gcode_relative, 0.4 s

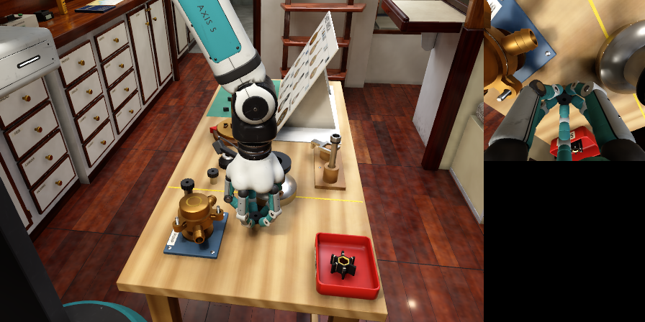R 574 139 36, 0 1 -100, 100 6 0, 23, tips 0 -18 146, 16 -6 147, 11 16 147, -12 17 147, -18 -6 147. Base. Camera 685 -391 529, -20 80 -56, 97 23 -2

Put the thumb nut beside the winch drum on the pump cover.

G91 G1 X-0.1 Y0.0 Z2.2 A0.0 B0.0 C0.0 S7.1
M100 (thumb) 0.0 1.6 -0.6
M100 (index) -1.2 0.6 -0.7
M100 (middle) -1.0 -1.0 -0.6
M100 (ring) 0.9 -1.4 -1.2
M100 (little) 2.0 0.6 -1.1
